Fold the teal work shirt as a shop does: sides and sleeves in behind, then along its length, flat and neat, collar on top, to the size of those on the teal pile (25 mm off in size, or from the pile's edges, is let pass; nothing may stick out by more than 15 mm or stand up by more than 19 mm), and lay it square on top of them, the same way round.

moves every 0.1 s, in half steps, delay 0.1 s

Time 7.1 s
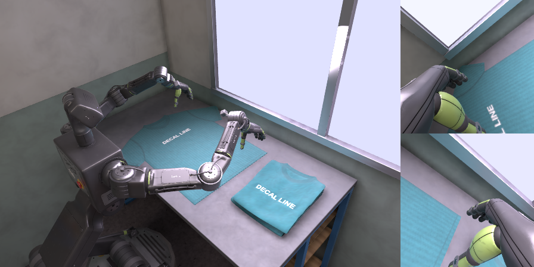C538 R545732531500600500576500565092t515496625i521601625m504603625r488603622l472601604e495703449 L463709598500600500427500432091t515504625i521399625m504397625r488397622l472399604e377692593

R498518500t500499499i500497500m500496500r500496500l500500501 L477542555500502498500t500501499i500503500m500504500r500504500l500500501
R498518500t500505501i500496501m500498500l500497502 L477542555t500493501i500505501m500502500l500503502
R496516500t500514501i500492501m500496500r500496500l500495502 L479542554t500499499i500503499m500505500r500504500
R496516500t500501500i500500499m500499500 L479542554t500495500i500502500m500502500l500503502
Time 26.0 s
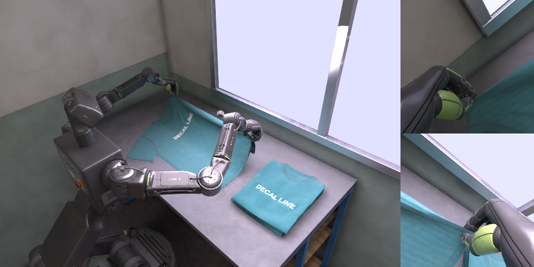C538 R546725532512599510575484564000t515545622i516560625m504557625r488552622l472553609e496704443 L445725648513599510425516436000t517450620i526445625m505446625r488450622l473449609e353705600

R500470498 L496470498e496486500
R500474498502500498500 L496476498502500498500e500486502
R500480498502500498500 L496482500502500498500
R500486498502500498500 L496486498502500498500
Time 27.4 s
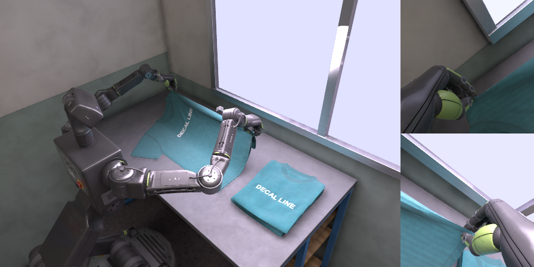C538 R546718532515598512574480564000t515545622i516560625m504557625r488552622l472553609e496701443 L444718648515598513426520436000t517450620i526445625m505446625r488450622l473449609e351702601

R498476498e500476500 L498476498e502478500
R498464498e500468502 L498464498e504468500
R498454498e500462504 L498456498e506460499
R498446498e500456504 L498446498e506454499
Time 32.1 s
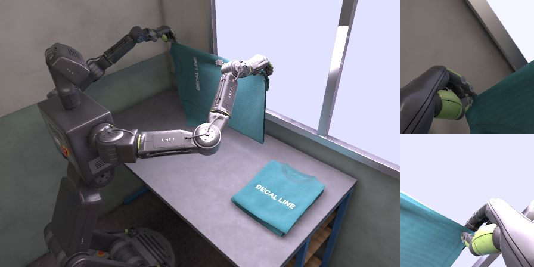C538 R559646543546579541559439553000t515545621i516560625m504557625r488552622l472553609e496656446 L454646657546579541442562447000t517450620i526445625m505446625r488450622l473449609e353657600

R520462516511500489500e498490524 L518462516511498489500
R520464520511500489500 L518460516511498489500i496521490
R522462520511500489500 L518460518511500489500
R522462520511500489500 L518462520511500489500
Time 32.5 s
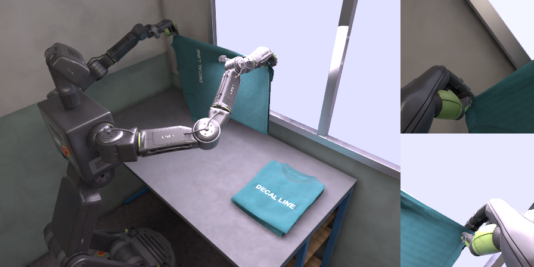C538 R564639548552571547552430548000t515545621i516560625m504557625r488552622l472553609e495654451 L459638662552571547448570452000t514449620i520444626m504446625r488450622l473449609e358655599

R520468516509500491500 L516468516509498489500
R515474513507500491500 L513472513507498491500
R511478509505500493500 L509480509505498493500
R507484505504500496500 L505484506506500495500
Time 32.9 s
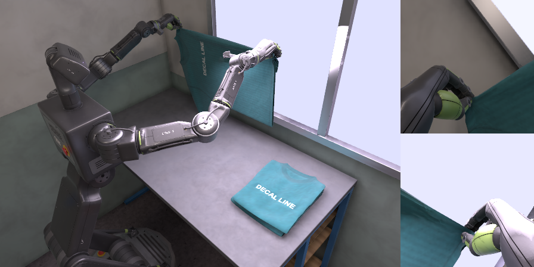C538 R569632553557564552547423544000t515545621i516560625m504557625r488552622l472553609e494651457 L464631666557564552453577456000t514449620i520444626m504446625r488450622l473449609e364652598

R502490502 L500490502
hold
hold
hold
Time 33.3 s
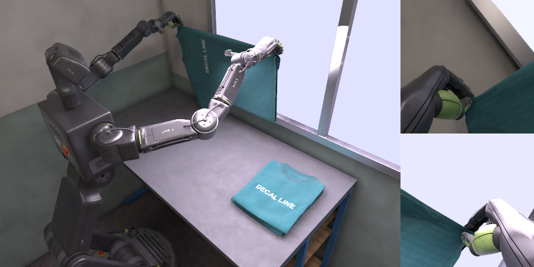C538 R570630554558562553546422543000t515545621i516560625m504557625r488552622l472553609e494650459 L465629667558562553455578458000t514449620i520444626m504446625r488450622l473449609e366652597

hold
hold
hold
hold
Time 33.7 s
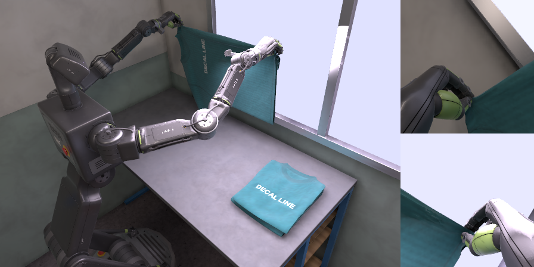C538 R570630554558562553546422543000t515545621i516560625m504557625r488552622l472553609e494650459 L465629667558562553455578458000t514449620i520444626m504446625r488450622l473449609e366652597

hold
hold
hold
hold
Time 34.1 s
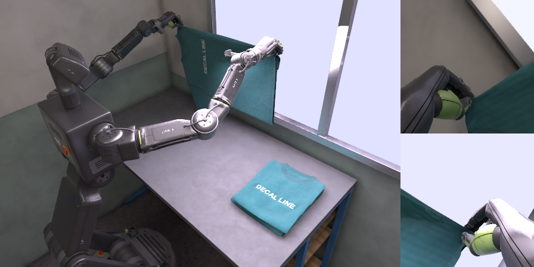C538 R570630554558562553546422543000t515545621i516560625m504557625r488552622l472553609e494650459 L465629667558562553455578458000t514449620i520444626m504446625r488450622l473449609e366652597

hold
hold
hold
hold
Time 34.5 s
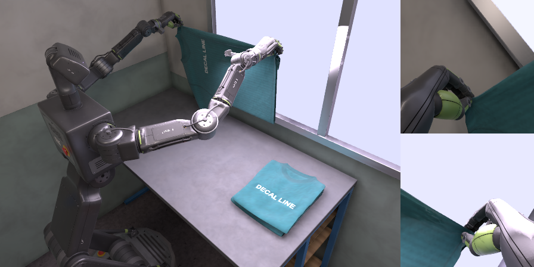C538 R570630554558562553546422543000t515545621i516560625m504557625r488552622l472553609e494650459 L465629667558562553455578458000t514449620i520444626m504446625r488450622l473449609e366652597

hold
hold
hold
hold
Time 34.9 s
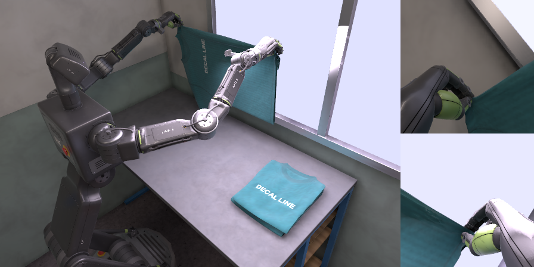C538 R570630554558562553546422543000t515545621i516560625m504557625r488552622l472553609e494650459 L465629667558562553455578458000t514449620i520444626m504446625r488450622l473449609e366652597

hold
hold
hold
hold
R493502493 L493502493
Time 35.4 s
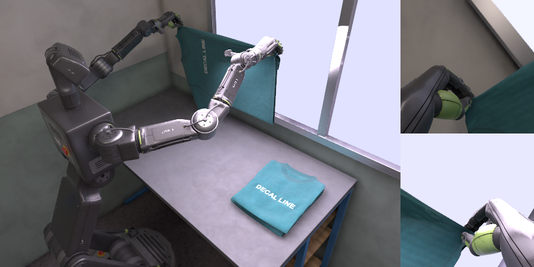C538 R570630554558562553546422543000t515545621i516560625m504557625r488552622l472553609e494650459 L465629667558562553455578458000t514449620i520444626m504446625r488450622l473449609e366652597

R489508489 L487508489
R484514484 L482514486e481512508
R478518480500500502500 L478518480498500502500
R473522475498500502500 L473524475
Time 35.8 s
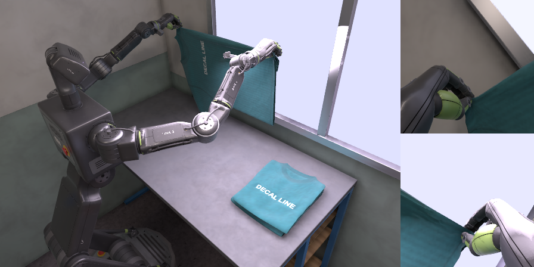C538 R568632553558562553546422543000t515545621i516560625m504557625r488552622l472553609e495653456 L463631666558562553455579458000t514449620i520444626m504446625r488450622l473449609e362654599

R469528471 L469530471498500502500
R469530469498500502500 L469532471498500502500
R471532471 L469532473498500502500
R471532471498500502500 L469534473496500502500
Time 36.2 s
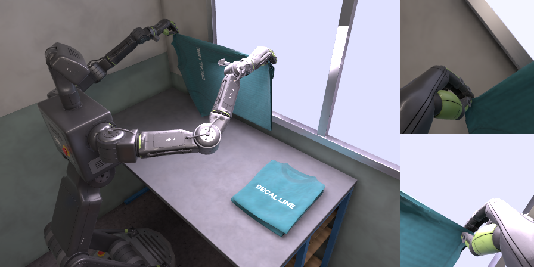C538 R562638547557564552547423543000t515545621i516560625m504557625r488552622l472553609e496659448 L457638660557563553453577457000t514449620i520444626m504446625r488450622l473449609e354660600

R471532471496500504500 L471534473496500502500
R471532471496500504500 L471534473496500504500
R471534473496500504500 L469534473496500504500
R471534473496500504500 L469534473496500504500
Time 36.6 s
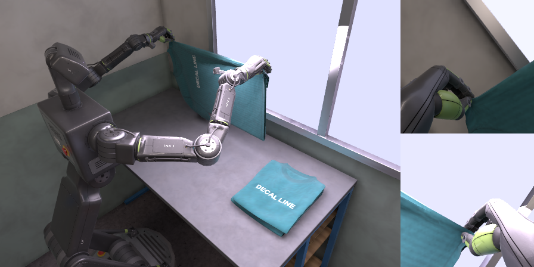C538 R556646541556566551548425545000t515545621i516560625m504557625r488552622l472553609e495664439 L451645654555566551452575455000t514449620i520444626m504446625r488450622l473449609e346665600

R471534473496500504500e496506464 L471534473496500504500
R473534473496500504500e497504466 L471534473496500504500
R473534473496500504500e495508468 L471534473496500504500
R471534473494500505500e493512471 L471536475494500505500
